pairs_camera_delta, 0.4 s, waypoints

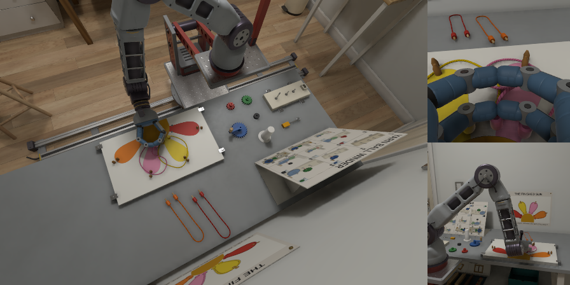R -232 16 750, 30 95 1, -94 30 -19, 0, tips 18 -6 132, 18 5 133, -18 5 131, -18 -9 131. Base. Camera 790, 9 -34 -94

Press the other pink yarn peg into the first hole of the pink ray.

position x=+0 y=+0 z=+0 rotation rx=-0.2 ry=-0.6 rz=+0.2 grip=+15 thumb thumb_x=+0 thumb_y=-15 thumb_z=+0 index index_x=+0 index_y=+16 index_z=-2 middle middle_x=+0 middle_y=+16 middle_z=-1 ring ring_x=+0 ring_y=-12 ring_z=+0
